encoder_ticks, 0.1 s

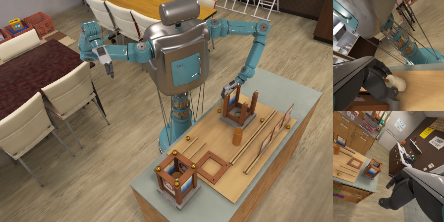R joints 78 111 -19 112 114 -100 14, 240 -470 1355, 1 0 -100, 100 0 1, 20, tips 15 22 124, 15 71 126, 7 43 74. L joints 82 71 -123 118 109 -35 -93, 266 245 868, 13 -5 -99, 39 92 0, 36, tips 15 -20 124, 21 -72 125, 4 -71 125. Torso joints 381. Base. Camera 1279 -565 2101, -65 22 -73, 42 90 -10
2930,3316,1836,3317,3341,906,2204,20,15,22,124,15,71,126,7,43,74,2976,2855,646,3394,3283,1654,992,36,15,-20,124,21,-72,125,4,-71,125,381,0,0,2048

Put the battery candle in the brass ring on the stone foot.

2930,3316,1836,3317,3342,906,2204,21,16,22,124,16,71,126,6,43,73,2976,2856,646,3394,3283,1653,992,18,15,-22,124,21,-69,125,4,-67,125,381,0,0,2048
